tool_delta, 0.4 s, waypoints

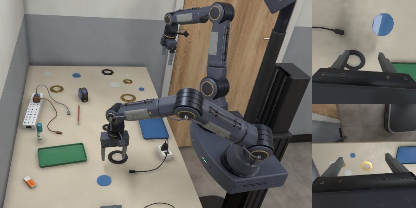R 161 805 1699, 0 100 0, 28 0 -96, 110. L -57 996 1079, 0 100 -1, -96 -1 -28, 76. Base. Camera 1058, 7 55 83, 99 -13 0

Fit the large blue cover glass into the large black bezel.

R500500500500500500500 L574549520501499500501 B500500500
